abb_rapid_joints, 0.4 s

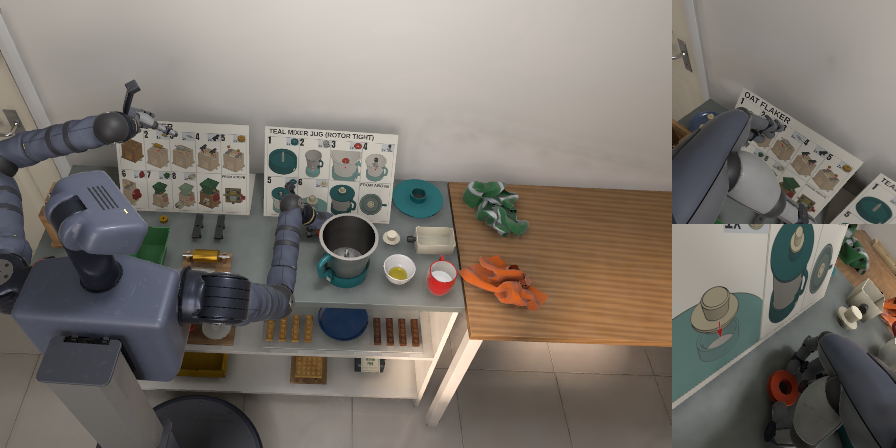R joints 27 15 -4 73 -19 -86 67, 594 -410 -3, 0 0 -100, 35 -94 0, 20, tips 17 22 106, 17 71 107, 6 44 65, -10 41 58, -22 41 53. L joints 98 27 -70 111 -126 98 -38, 569 26 450, 47 -59 -66, -67 -72 17, 96, tips 15 12 123, 21 -106 124, 4 -106 125, -13 -107 122, -28 -104 102. Torso joints 791. Base. Camera -536 -444 1460, 63 0 -78, 5 -100 5
T_ROB_R: MoveAbsJ [27.2,14.8,-3.6,73.2,-19.0,-85.6,67.2], vmax, fine, tool0;
T_ROB_R: g_MoveTo 20.1;
T_ROB_R: Set_thumb [16.5,22.2,106.2];
T_ROB_R: Set_index [16.8,70.7,107.3];
T_ROB_R: Set_middle [6.4,43.9,65.0];
T_ROB_R: Set_ring [-9.7,40.8,58.4];
T_ROB_R: Set_little [-21.5,40.6,52.6];
T_ROB_L: MoveAbsJ [97.7,27.4,-69.9,111.1,-125.9,98.4,-37.5], vmax, fine, tool0;
T_ROB_L: g_MoveTo 96.0;
T_ROB_L: Set_thumb [15.0,12.0,123.1];
T_ROB_L: Set_index [21.1,-105.6,124.2];
T_ROB_L: Set_middle [4.0,-106.2,125.3];
T_ROB_L: Set_ring [-12.6,-106.9,121.5];
T_ROB_L: Set_little [-28.2,-104.4,102.2];
Set_torso [791.1];
Set_base [0.0,0.0,0.0];

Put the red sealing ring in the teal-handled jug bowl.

T_ROB_R: MoveAbsJ [27.6,15.2,-3.4,75.2,-18.5,-87.4,65.6], vmax, fine, tool0;
T_ROB_R: g_MoveTo 5.2;
T_ROB_R: Set_thumb [16.4,24.4,105.1];
T_ROB_R: Set_index [16.8,66.6,106.2];
T_ROB_R: Set_middle [6.4,44.9,64.3];
T_ROB_R: Set_ring [-9.7,41.7,57.6];
T_ROB_R: Set_little [-21.5,41.5,51.8];
